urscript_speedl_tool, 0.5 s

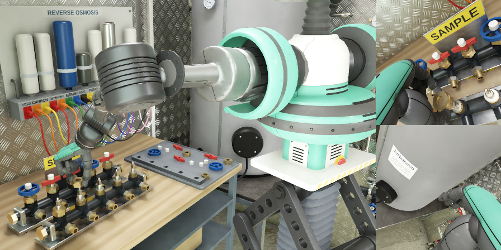R 449 111 1272, 0 100 -1, -13 1 99, 96, tips 15 -12 123, 21 106 124, 4 106 125, -13 107 122, -28 104 102. L -297 456 859, 0 100 0, 91 0 -41, 16, tips 15 -24 124, 15 -66 125, 6 -44 63, -10 -42 56, -22 -41 51. Base. Camera 597, 0 32 95, 100 -1 0

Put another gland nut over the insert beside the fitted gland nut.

speedl(in_tool([0.000, 0.000, 0.000, 0.00, 0.00, 0.00]), a=5) # right
rq_move(0) # right
set_thumb([0.000, 0.000, 0.000]) # right
set_index([0.000, 0.000, 0.000]) # right
set_middle([0.000, 0.000, 0.000]) # right
set_ring([0.000, 0.000, 0.000]) # right
set_little([0.000, 0.000, 0.000]) # right
speedl(in_tool([0.000, 0.000, 0.029, 0.00, 0.00, 0.00]), a=5) # left
rq_move(254) # left
set_thumb([0.000, 0.000, 0.000]) # left
set_index([0.000, 0.000, 0.000]) # left
set_middle([0.000, 0.000, 0.000]) # left
set_ring([0.000, 0.000, 0.000]) # left
set_little([0.000, 0.000, 0.000]) # left
set_base([0.000, 0.000, 0.000])
